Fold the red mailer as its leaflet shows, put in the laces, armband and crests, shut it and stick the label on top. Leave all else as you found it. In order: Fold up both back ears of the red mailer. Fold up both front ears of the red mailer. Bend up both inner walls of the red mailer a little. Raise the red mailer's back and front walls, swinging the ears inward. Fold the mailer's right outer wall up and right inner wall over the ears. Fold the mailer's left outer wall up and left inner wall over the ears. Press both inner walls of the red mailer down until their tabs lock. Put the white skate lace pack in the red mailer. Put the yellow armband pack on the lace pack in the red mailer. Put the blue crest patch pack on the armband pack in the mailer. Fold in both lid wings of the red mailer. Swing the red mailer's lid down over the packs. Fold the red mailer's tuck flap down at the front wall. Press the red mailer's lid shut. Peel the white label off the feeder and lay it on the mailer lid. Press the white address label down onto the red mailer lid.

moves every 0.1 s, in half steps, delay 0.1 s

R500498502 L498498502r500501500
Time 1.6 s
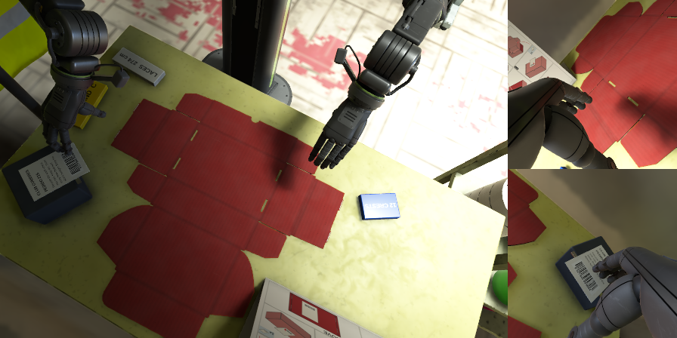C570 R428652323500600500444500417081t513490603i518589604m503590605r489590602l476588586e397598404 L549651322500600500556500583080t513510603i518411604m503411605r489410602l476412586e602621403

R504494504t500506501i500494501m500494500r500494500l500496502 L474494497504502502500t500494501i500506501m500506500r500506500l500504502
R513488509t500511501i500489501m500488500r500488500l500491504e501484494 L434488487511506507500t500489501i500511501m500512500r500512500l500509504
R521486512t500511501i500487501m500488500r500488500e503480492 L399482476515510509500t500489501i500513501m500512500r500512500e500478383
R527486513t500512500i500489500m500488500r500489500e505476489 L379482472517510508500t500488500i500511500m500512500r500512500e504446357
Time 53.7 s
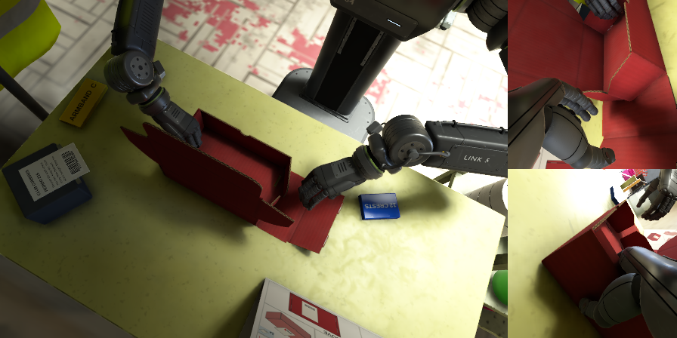C570 R475675330498598479593494463009t513533602i517555605m503554605r489552602l477551592e465623418 L547660295493594468599511509044t512489605i517433606m504432606r489432602l477430592e648616307

L563526486535464507500
L563526486535464507500
L561526486533464507500
L559528486533464507500
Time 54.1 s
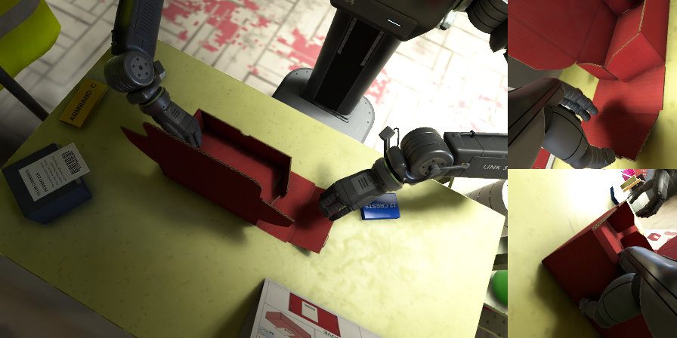C570 R475675330498598479593494463009t513533602i517555605m503554605r489552602l477551592e465623418 L558664293493599486594511532044t512489605i517433606m504432606r489432602l477430592e658618310

L555528486533464507500
L549532489535464507500
L535540492533464507500
L524546496531466505500e507510505
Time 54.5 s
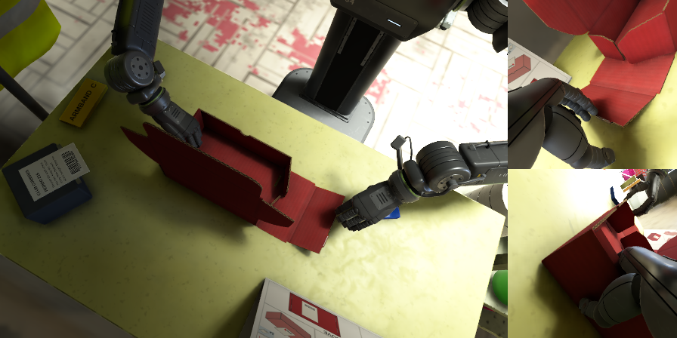C570 R475675330497598479593494463008t513533602i517554605m503554605r489552602l477551592e465623418 L567669292490599503585507552044t512489605i517433606m504432606r489432602l477430592e665620314

Rt501513495 L512536499522476504500
hold
hold
hold
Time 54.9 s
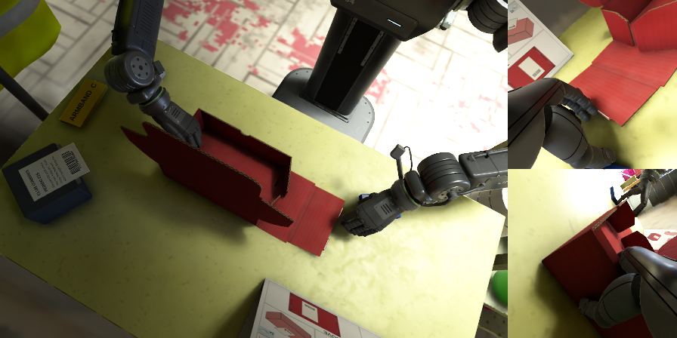C570 R475675330497598479593494463008t513533602i517554605m503553605r489552602l477551592e465623418 L569675291486598515576500565044t512489605i517432606m504432606r489432602l477430592e667621315

hold
hold
L504488500
L506474499i501500499
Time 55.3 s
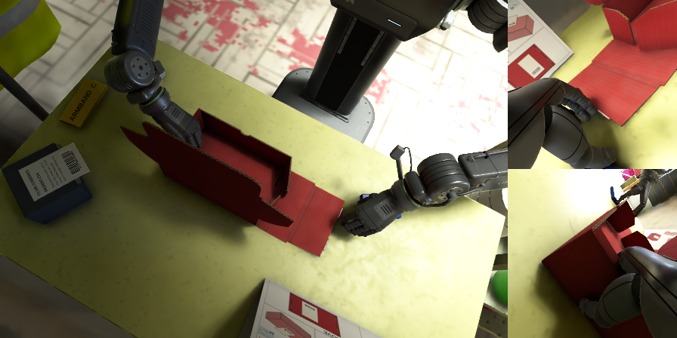C570 R475675330497598479593494463008t513533602i517554605m503553605r489552602l477551592e465623418 L570675291486598516576500565044t512489605i517432606m504432606r489432602l477430592e667621315

L506458499
L502450500498502500500
L490450503494514499500
Rt501512496m501494498 L478456504488528499500i499500501
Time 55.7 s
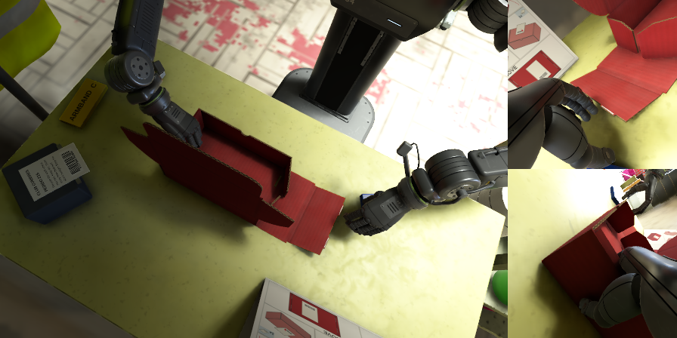C570 R475675330497598479593494463008t513533602i517554605m503553605r489552602l477551592e465623418 L570669291486598515576501565044t512489605i518432605m504432606r489432602l477430592e668619315

L468468505484538500500
L462480506484542500500
L458488506482544500500
L456494506482544500500
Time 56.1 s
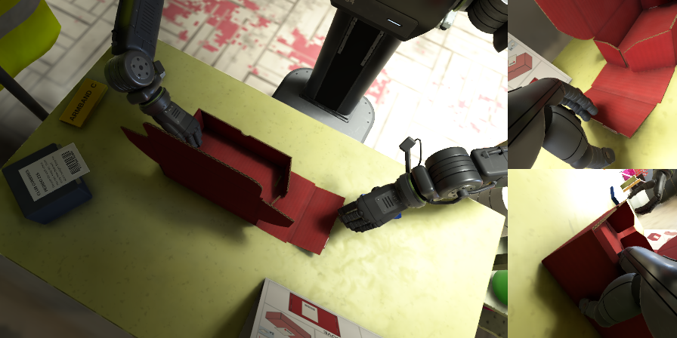C570 R475675330497598479593494463008t513533603i517554605m504553605r489552602l477551592e465623418 L565664291490599510588505548044t512489605i517432606m504432606r489432602l477430592e665618313

L456496506482544502500
L458498506482544502500
L460500506482544502500e462500486
L461502508482544502500e460500486
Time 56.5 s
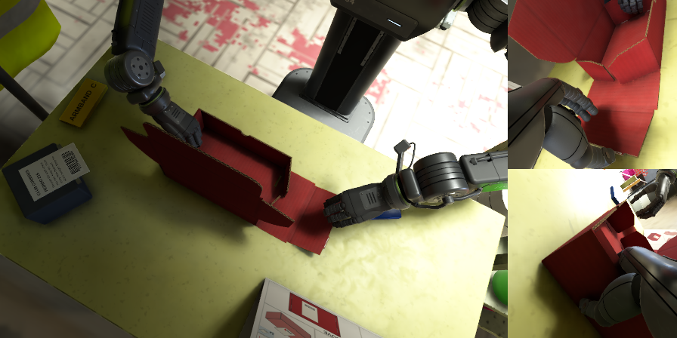C570 R475675330497598479593494463008t513533603i517554605m504553605r489552602l477551592e465623418 L558664292491600502597508523044t512489605i517432606m504432606r489432602l477430592e659618311

L463502508482544502500
L465504508482542502500
L467508507482544502500
L465512510482544502500
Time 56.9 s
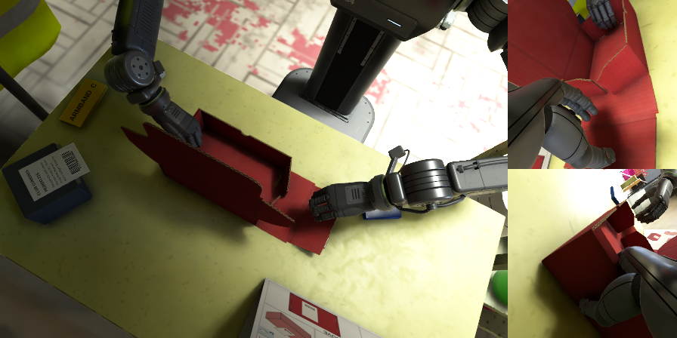C570 R475675330497598479593494463008t513533603i517554605m504553605r489552602l477551592e465623418 L552665292490599494599510498044t512489605i517432606m504432606r489432602l477430592e653618309

L461518512482544502500
L454522519482540502500
L445524528488528501500
L439520532
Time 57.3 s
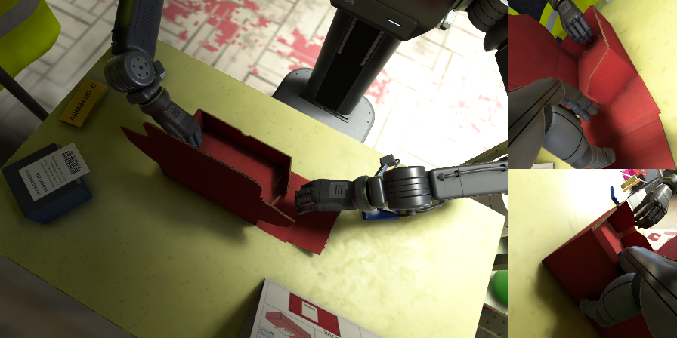C570 R475675330497598479593494463008t513533602i517554605m504553605r489552602l477551592e465623418 L545668294487598488596509473044t512489605i517432606m504432606r489432602l477430592e646621307

L439512534e443504494
L443506534498502500500e447500495
L455500529e453498497
L466498520e464496498
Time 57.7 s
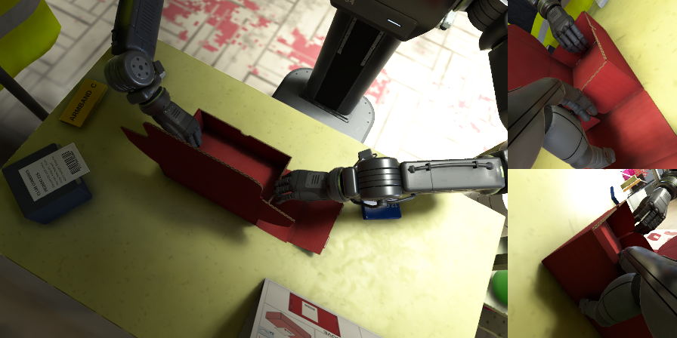C570 R475675330497598479593494463008t513533602i517554605m504553605r489552601l477551592e465623418 L535670299486598486595509469044t512489605i517433606m504433605r490432602l477430592e636622306

L494490505e492496499
L521478492e520492500
L544464479e536488500
L552456475e544484502
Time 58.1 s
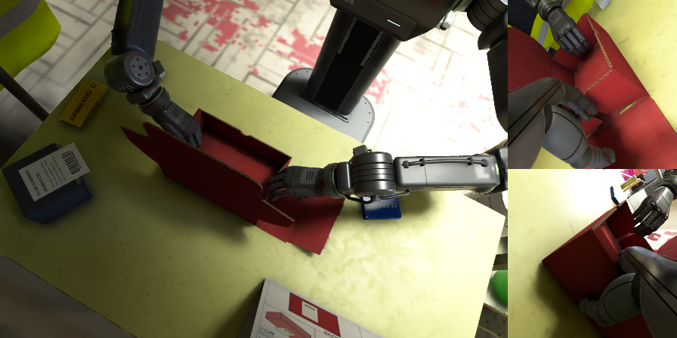C570 R475675330497598479593494463008t513533602i517554605m504553605r489552601l477551592e465623418 L534668300486598486595509469044t512489605i517433606m504432606r489432602l477430592e634622306

L540464480e530486501
hold
hold
L504498500
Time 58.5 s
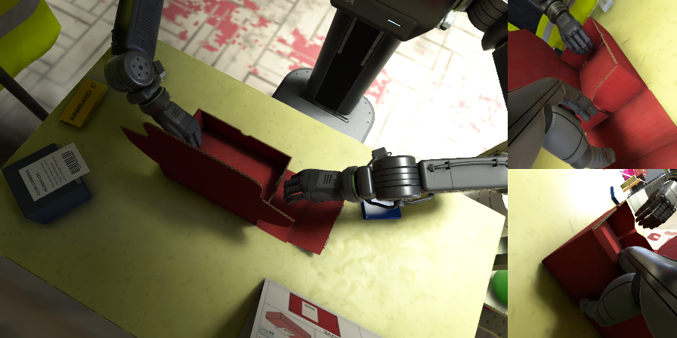C570 R475675330497598479593494463008t513533602i517554605m504553605r489552601l477551592e465623418 L540663297486598486595509469044t512489605i517433606m504432606r489432602l477430592e640619306

hold
hold
L527500485506486499500
L553500469514472501500
Ri500487496m500493497r501498499l500499500 L568504459518460500500
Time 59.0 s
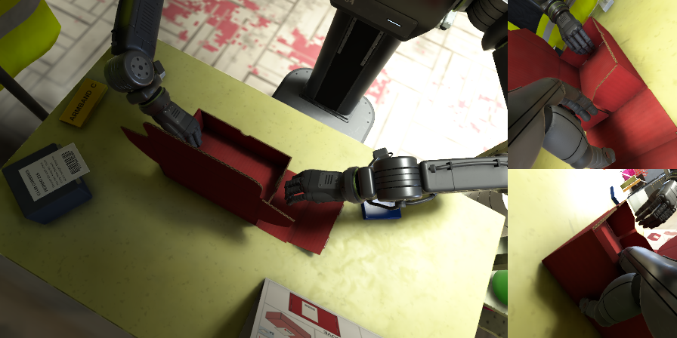C570 R475675330497598479593494463008t513533602i517554605m504553605r490552601l477551592e465623418 L541663296487598486595509470044t512489605i517433606m504432606r489432602l477430592e641619306

L568508459520456500500
L562512462520454498500
L558512462522454498500
L557514464522454498500
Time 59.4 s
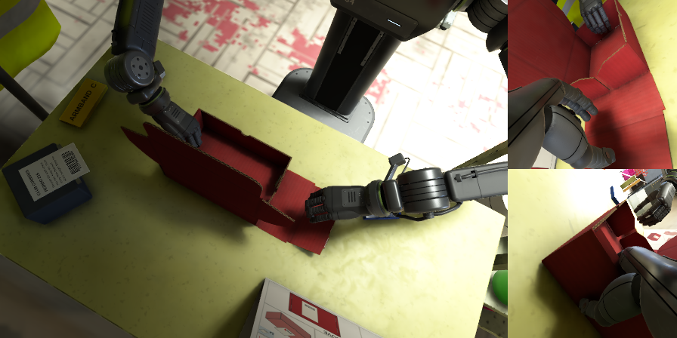C570 R475675330497598479593494463007t513533603i518553605m504552605r490552601l477551592e465623418 L552664290489599494599511494044t512489605i517433606m504432606r489432602l477430592e651619308

L555514466520456498500e537496512
L551516469520456498500e531496511
L547518471520456498500e527492509
L542524474522454498500e521498508
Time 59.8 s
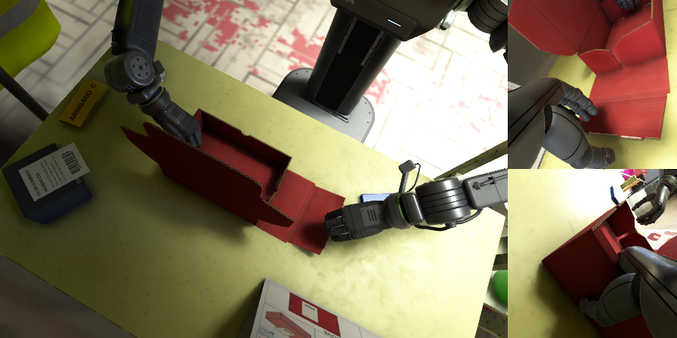C570 R475675330497598479593494463007t513533603i518553605m504552605r490552601l477550592e465623418 L560667284490599504597509521044t512489605i517433606m504432606r489432602l477430592e658619310

L536528474520456498500
L526542481520458498500
L515552486518462496500
L508544495512474497500
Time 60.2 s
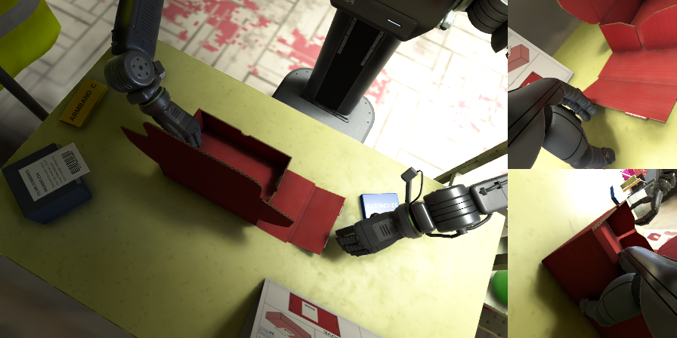C570 R475675330497598479593494463007t513533603i518553605m504552605r490552601l477550592e465623418 L567671280489598513589504545044t512489605i517433606m504432606r489432602l477430592e661619312

hold
hold
L500502502500498500500
hold
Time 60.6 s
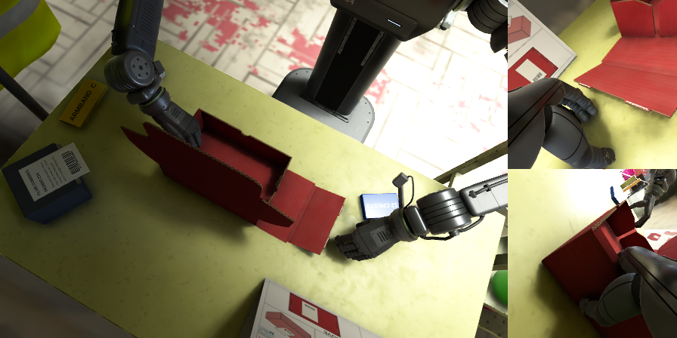C570 R475675330497598479593494463007t513533603i518553605m504552605r490552601l477550592e465623418 L567677279489598517583500555044t512489605i517433606m504432606r489432602l477430592e661621312

hold
hold
Rt502512496r500499500 L470494517502500502500
L441486532502502502500
L426466542502508502500
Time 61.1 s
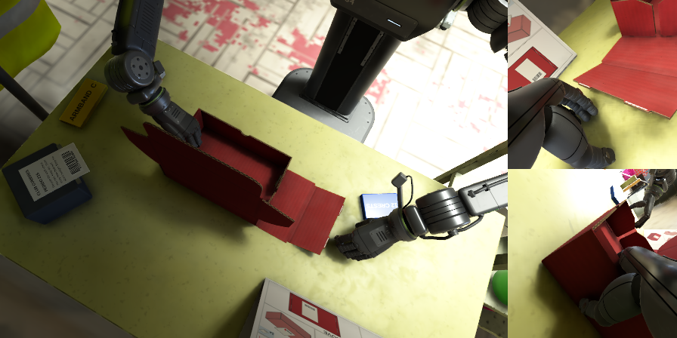C570 R475675330497598479593494463007t513533603i518553605m504552605r490552601l477550592e465623418 L566677280488598518583500556044t512489605i517433606m504432606r489432602l477430592e660621312

L428450541500514502500
L438454538494520505500
L447468533491526509500i501499500
L460476526489530515500
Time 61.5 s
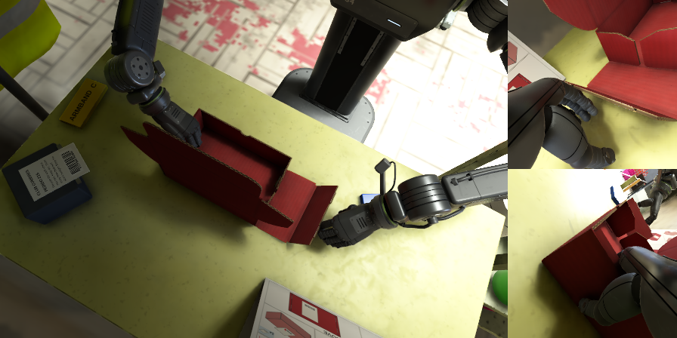C570 R475675330497598479593494463007t514533603i518553605m504552605r490551601l477550592e465623418 L555671286488598518586501550044t512489605i517433606m504432606r489432602l477430592e652620309

L472474521490532521500
L476468519488534525500i501500499e500500500
L474464519486534525500i501499499e498504500
L466464524486532525500e492508499
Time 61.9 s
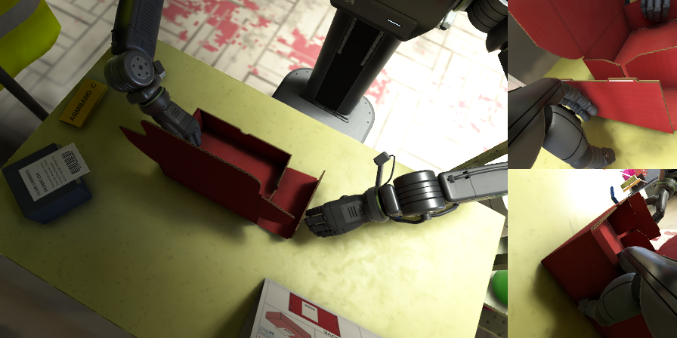C570 R475675330497598479593495463007t513533603i518552605m504552604r490551601l477550592e465623418 L549667289481597515593513534043t512489605i517434605m504432606r489432602l477430592e651621308

L460466526485532526500i501496500e484514498
L455472529485532526500i501495501
L449478531483530526500
L443488536483528526500i501495501
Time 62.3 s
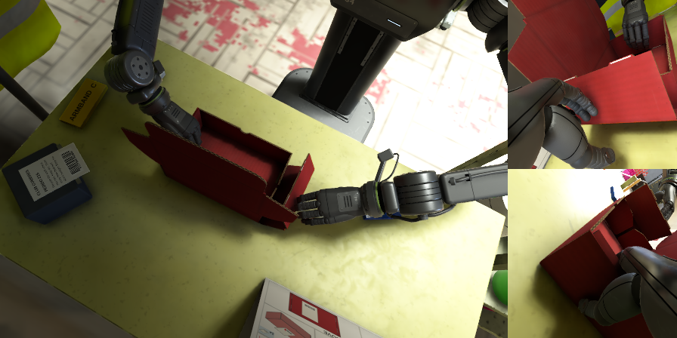C570 R475675330497598479593495463007t513532603i518552605m504552604r490551601l477550592e465623418 L542661293470595511595528515043t512489605i517434604m504432606r489432602l477430592e650622308

L442496538484528524500
L440506540484528524500
L442514538486530520500i501500500
L453518531483530516500i501501500
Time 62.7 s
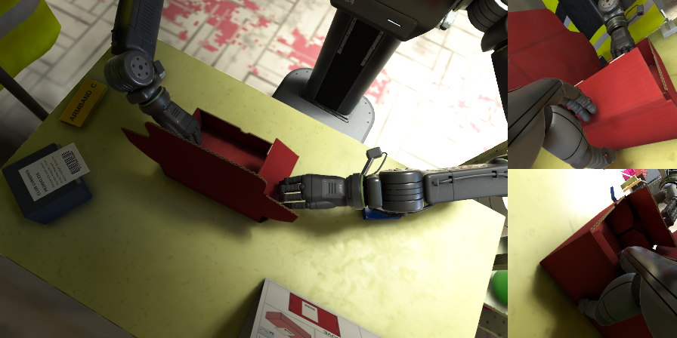C570 R475675330497598479593495463007t513532603i518552605m504552604r490551601l477550592e465623418 L532659298458591508591542496046t512489605i518429605m504432606r489432602l477430592e644628308

L466522526483532510500i501501500
Rt503514495m500495498 L472522523482532504500i500502500
L476520519484530498500i499502500m500498501
L481514514487522495500
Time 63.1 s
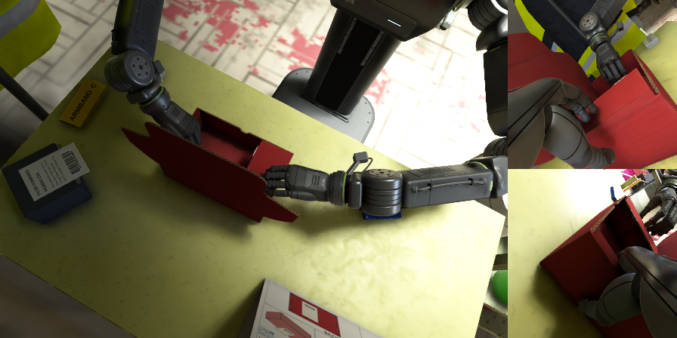C570 R475675331497598479593495463007t513532603i518552605m504551604r490551601l477550592e465623418 L525661302453588507585547477045t512489605i519431605m503433605r489432602l477430592e637634309

L491508509
hold
hold
hold
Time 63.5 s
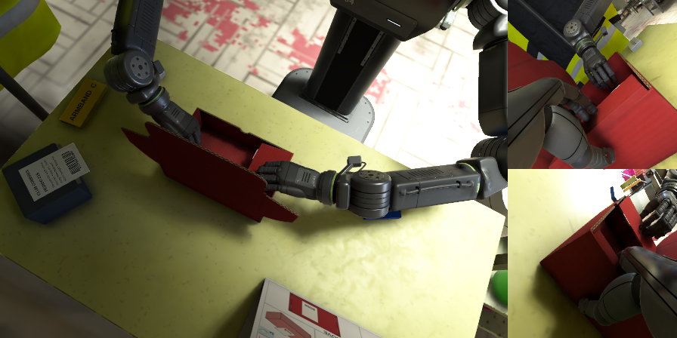C570 R474675331497598479593494463006t513533603i518552605m504552604r490551601l477550592e465623418 L523663304455589507583544466045t512489605i517432605m503432605r489432602l477430592e633635309

Li500501500
Rt504524488i499483492m500492496r500498500 L503506506496500496500t500495500i501500500r500505500l500505500
R502500500498500496500t506532480i499477489m500489494r500497499 L502514516489500489500i501500500e493478493
R502500500497502492500t506532479i498477488r500496499 L502522520482502482500t500495500i501500500r500505500l500505500
R502500500495502490500t506532480i498477488m501489494r500496499l500498500 L504528516480506478500t501493499i500505500m500503499
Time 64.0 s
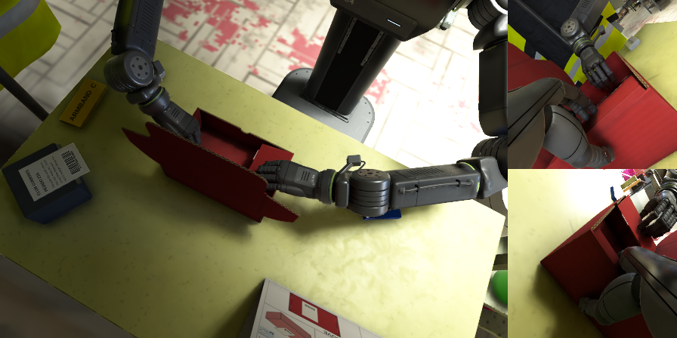C570 R474675330498598479593494463004t514534603i518551605m503551604r490551601l477551592e465623418 L523664305457590505584542465043t512487605i518432605m503431605r489435602l477434592e633634308

R502500500495502490500l501496499 L505534508479508476500t503493499
R502500500495502490500 L508536503479510476500t504493499
R502502500495502490500r500495498l501495499 L508536499479510476500
R502502500495502490500 L510534499482510478500t502494499i500504499m500502500r500502500l500502500
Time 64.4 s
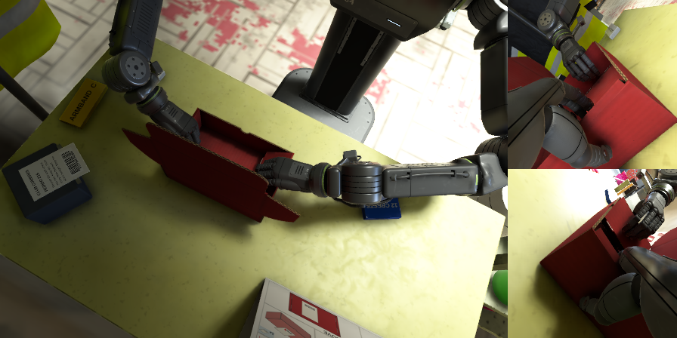C570 R474675330502597476592489463003t514535602i518550604m505550604r490550602l477550592e466624418 L524669306469595496587527458037t512484604i518435605m503434605r489438602l477436592e630630307

R500502500495502488500 L510528497484508483500t500494499i500506499m500503500l500503500
R500504500497504488500 L510524497489504487500t500494499i500506499r500502500
R500504500497504488500l502496499 L508516497493502491500t500493499i500505500m500503500r500502500l500502500
R500504500495504488500 L506510499495500490500t500493499i500507500m500503500r500502500l500502500
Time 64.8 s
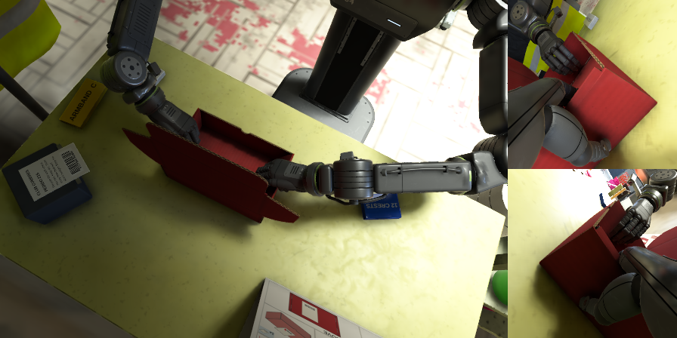C570 R475675330507596474591483463003t514535602i519550604m505550604r490550602l477551592e466626418 L525674305478597488587514452029t513478603i518437605m503437604r490439602l476438592e627628307

Rm499489495l502494498 L506506499500500496500t500493499i500508499m500503500
L504504500503500506500t501493499i500510499m500504500r500503499l500502500
L506504499508500515500t501492498i500510498m500505499l501502500
Rm500490495l501495499 L506504497512500521500t501490498i500511498m500505499r500503499l501503500
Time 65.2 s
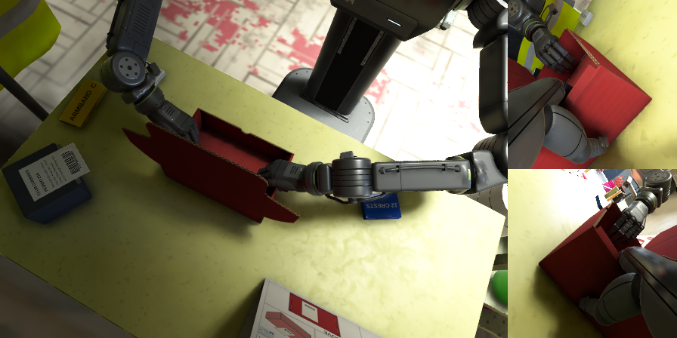C570 R475675330510596473591480463003t513534603i519549604m503550604r490550601l477551592e466626419 L526674305480597487587511452023t513474603i518439605m503439605r489441602l476440592e627628307

L506504497515500525500t502488497i500512498m500505499
L506502497515500527500t502488497m500505499l500502500
L506502497512500521500t502487496i499513497m500506499
L504502500507500509500t503485495i499514496m500506498r500503500
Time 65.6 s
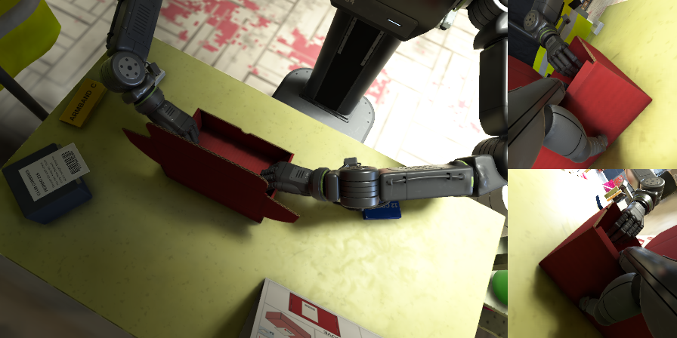C570 R475675330510596473591480463003t513534603i519549604m502550604r490550601l477552592e466626419 L526675305468595494584525453020t513473603i518440605m503441605r489441602l477443592e631633308

L502502500502500502500t503485495m500507498l500502500e502498500
L500500500t504485495i500514496r501504499
Lt504484494i500515495r501505499
hold
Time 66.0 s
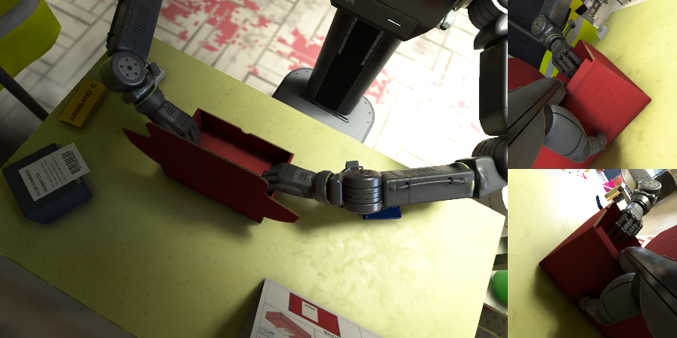C570 R475675330510596473591480463003t513534603i519549604m502550604r490550601l477552592e466626419 L527675305465594496583529453017t512472602i517442605m503442605r489442602l477443592e632634308

L500500500500498502500t504482493i499515495m501507497l500503499
hold
Lt504481492i499515495r500505499
R500504500
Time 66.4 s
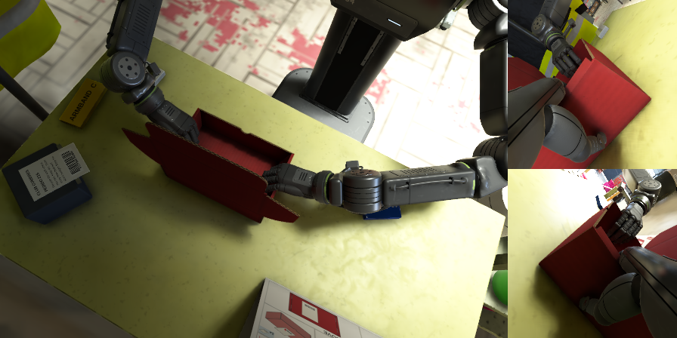C570 R475675330510596473591480463003t513534603i519549604m502550604r490550601l477552592e466626419 L527675305465594495584529453015t513471602i517443605m504443605r490443602l477443592e632634308

Lt505479491i500516494m500507497
hold
Lt505478490i499517494m500508497r500506498
L498500502500500500500
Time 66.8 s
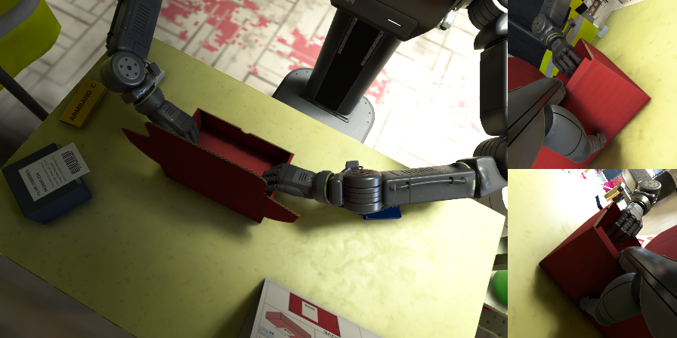C570 R475675330510596473591480463003t513534603i519550604m502550604r490550601l477552592e466626419 L527675305465594495584529453014t513470602i518444605m504443604r490444602l477443591e633634308

L496500504495500490500t505476489i499517494l500503500
L494500505488500479500t506475488i500517493
L495500507483500472500
L495500507483500472500t506473486i499517493l500503500
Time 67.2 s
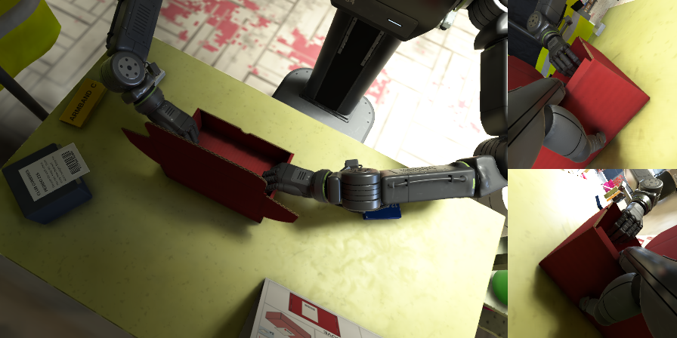C570 R475675330510596473591480462003t513534603i519549604m502550604r490550601l477552592e466626419 L527675305470595493585523453012t513470602i518445604m503445604r489445601l477445592e631632308

L496500504495500490500i499517493m500506497l500501500
L500500502507500513500t506472485i499517493l500499500
L502502500517500530500t507469483i499520492m500509498r500503500l500502500
L504502500520500536500t507468481i499521491m500509497l500502500
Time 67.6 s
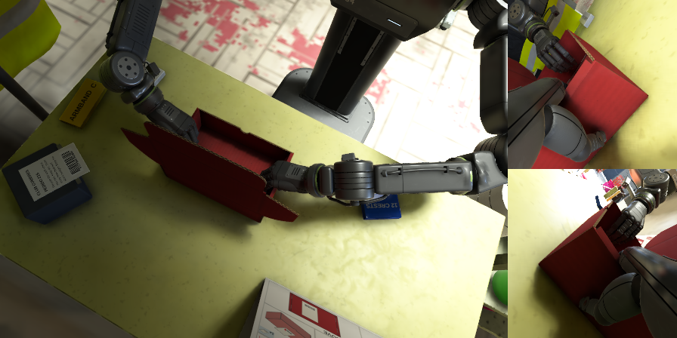C570 R474675330510596473590480462003t513534603i519549604m502550604r490550601l477552592e466626419 L527675305478597489586514452010t513469602i518447604m503447603r489447601l477446591e628629307

R502504500497502494500 L502502500515498527500t507468481r501505499
Lt508467480m501509496r501506498l501503499
Lm501508496l500503499
hold
